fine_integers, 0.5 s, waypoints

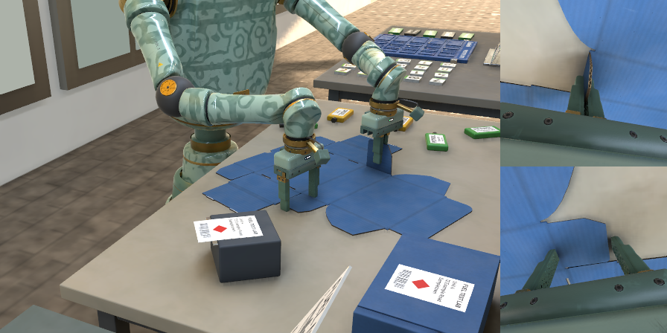R 560 -176 14, 0 5 -100, 3 -100 -5, 80. L 562 104 36, 0 0 -100, 2 -100 0, 2. Base. Camera 1364 -1011 589, -70 60 -40, 65 76 0
56041,-17583,1434,-30946,-422,8,8010,56165,10377,3574,-31368,-272,11,236,0,0,0

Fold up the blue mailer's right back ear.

56033,-16315,2553,-30802,-452,14,7953,56185,10515,3219,-31378,-242,28,0,-1,-3,-2
